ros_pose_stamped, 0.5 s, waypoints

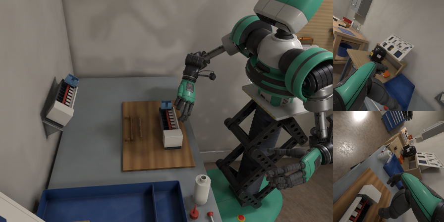R 466 8 179, 37 -9 -92, 23 97 -1, 71, tips 15 4 124, 23 90 125, 6 89 125, -10 40 66, -22 39 60. L 377 454 295, 76 -56 -32, -62 -78 -11, 96, tips 15 12 123, 21 -106 124, 4 -106 125, -13 -107 122, -28 -104 102. Base. Camera 878 880 866, -30 -76 -58, -94 34 5
right_pose: {position: {x: 0.4660, y: 0.0079, z: 0.1791}, orientation: {x: 0.112, y: 0.974, z: -0.026, w: 0.195}}
right_gripper: {position: 0.0707}
right_thumb: {thumb_x: 0.0151, thumb_y: 0.0038, thumb_z: 0.1241}
right_index: {index_x: 0.0233, index_y: 0.0897, index_z: 0.1250}
right_middle: {middle_x: 0.0062, middle_y: 0.0894, middle_z: 0.1247}
right_ring: {ring_x: -0.0099, ring_y: 0.0401, ring_z: 0.0663}
right_little: {little_x: -0.0216, little_y: 0.0390, little_z: 0.0595}
left_pose: {position: {x: 0.3767, y: 0.4537, z: 0.2950}, orientation: {x: 0.754, y: -0.300, z: 0.565, w: 0.150}}
left_gripper: {position: 0.0960}
left_thumb: {thumb_x: 0.0150, thumb_y: 0.0120, thumb_z: 0.1231}
left_index: {index_x: 0.0211, index_y: -0.1056, index_z: 0.1242}
left_middle: {middle_x: 0.0040, middle_y: -0.1062, middle_z: 0.1253}
left_ring: {ring_x: -0.0126, ring_y: -0.1069, ring_z: 0.1215}
left_little: {little_x: -0.0281, little_y: -0.1044, little_z: 0.1022}
base: {forward: 0.0000, left: 0.0000, turn_left: 0.000}

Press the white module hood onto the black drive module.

finished: true
